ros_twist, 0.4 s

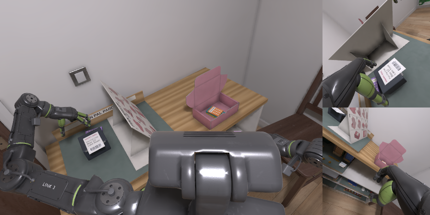R 381 -170 131, 14 13 -98, 69 69 19, 40, tips 15 19 124, 24 74 125, 7 74 126, -10 40 66, -22 39 60. L 334 615 182, 0 0 -100, -68 74 0, 96, tips 15 12 123, 23 -104 125, 6 -106 125, -10 -40 66, -22 -39 60. Base. Camera -108 3 785, 70 28 -66, 27 -95 -12

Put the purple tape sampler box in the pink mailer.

right_twist: {linear: {x: 0.001, y: 0.000, z: 0.000}, angular: {x: 0.00, y: 0.00, z: 0.00}}
right_gripper: {position: 0.040}
right_thumb: {thumb_x: 0.000, thumb_y: 0.000, thumb_z: 0.000}
right_index: {index_x: 0.000, index_y: 0.000, index_z: 0.000}
right_middle: {middle_x: 0.000, middle_y: 0.000, middle_z: 0.000}
right_ring: {ring_x: 0.000, ring_y: 0.000, ring_z: 0.000}
right_little: {little_x: 0.000, little_y: 0.000, little_z: 0.000}
left_twist: {linear: {x: 0.001, y: 0.000, z: 0.000}, angular: {x: 0.00, y: 0.00, z: 0.00}}
left_gripper: {position: 0.096}
left_thumb: {thumb_x: 0.000, thumb_y: 0.000, thumb_z: 0.000}
left_index: {index_x: 0.000, index_y: 0.000, index_z: 0.000}
left_middle: {middle_x: 0.000, middle_y: 0.000, middle_z: 0.000}
left_ring: {ring_x: 0.000, ring_y: 0.000, ring_z: 0.000}
left_little: {little_x: 0.000, little_y: 0.000, little_z: 0.000}
cmd_vel: {linear: {x: -0.057, y: 0.174}, angular: {z: -0.390}}
